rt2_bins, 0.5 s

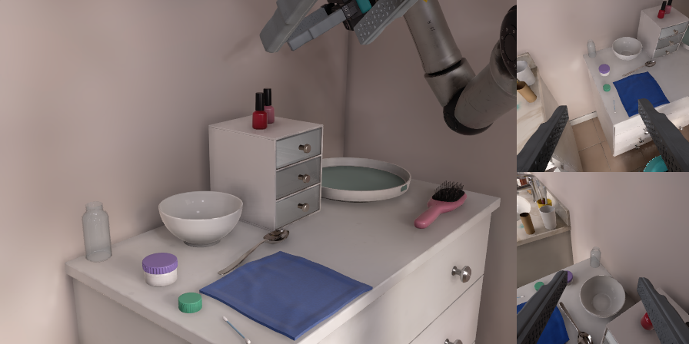R 322 -432 354, 86 11 -50, 13 -99 0, 80. L 357 90 400, 36 -71 -61, -89 -46 2, 80. Camera 439 540 427, -6 -95 -30, -100 7 0

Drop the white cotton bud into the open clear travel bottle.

0 150 140 111 128 130 121 0 132 117 102 128 128 128 0
